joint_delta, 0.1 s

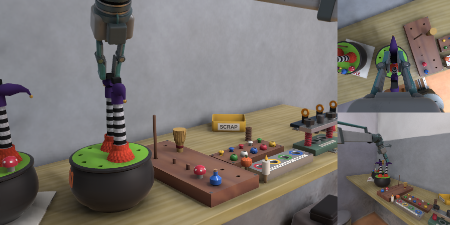R joints -19 101 227 222 -18 -76 -144, 1004 251 1048, 48 -15 -87, -30 -95 0, 15. Torso joints 585. Camera 315 629 1152, 77 -59 -24, -61 -79 -3

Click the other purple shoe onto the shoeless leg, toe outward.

R500505500500502494499485
